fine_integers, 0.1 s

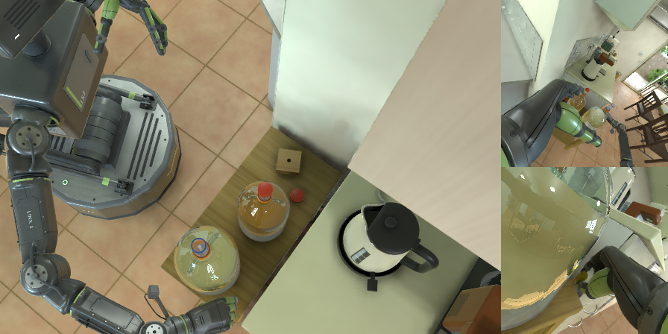R 587 -482 78, 37 31 -88, 77 42 48, 6, tips 15 32 124, 16 62 125, 6 45 62, -10 41 56, -22 42 51. L 322 -73 542, 19 -88 -43, -96 -25 10, 96, tips 15 12 123, 21 -106 124, 4 -106 125, -13 -107 122, -28 -104 102. Base. Camera 653 -532 1399, -6 30 -95, 98 20 0
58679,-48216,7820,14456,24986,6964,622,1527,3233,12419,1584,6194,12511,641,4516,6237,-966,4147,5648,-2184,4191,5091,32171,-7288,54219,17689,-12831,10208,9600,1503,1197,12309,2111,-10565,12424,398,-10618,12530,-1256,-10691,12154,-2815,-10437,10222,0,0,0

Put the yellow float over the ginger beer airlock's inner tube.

57302,-49745,10787,14644,25309,6955,0,1624,4386,12095,1734,5111,12195,640,4524,6214,-1021,4254,5595,-2152,4200,5071,32162,-7273,54224,17687,-12841,10224,9600,1501,1195,12310,2112,-10563,12425,397,-10616,12531,-1257,-10692,12153,-2816,-10436,10223,3,1,0
